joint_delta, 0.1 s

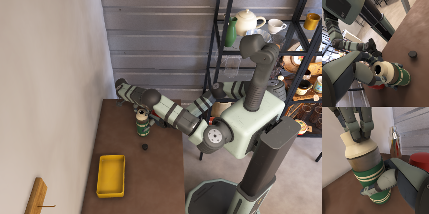R joints 63 -9 64 66 -19 48 -19, 524 246 74, 30 86 -41, 94 -33 1, 68, tips 13 -2 105, 18 82 106, 4 75 107, -10 76 103. L joints 113 19 10 58 -31 -87 -119, 520 242 182, 0 0 -100, 77 64 0, 39, tips 12 -12 105, 21 -64 106, 6 -64 105, -9 -34 50. Torso joints 788. Base. Camera -346 823 1425, 51 -42 -76, -64 -77 0

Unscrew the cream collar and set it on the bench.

R500500501500502501500485t499526501i500489502m500488499r500494500 L569567498627565671632486t503476495i498512498m500513497r500499499 B500500500
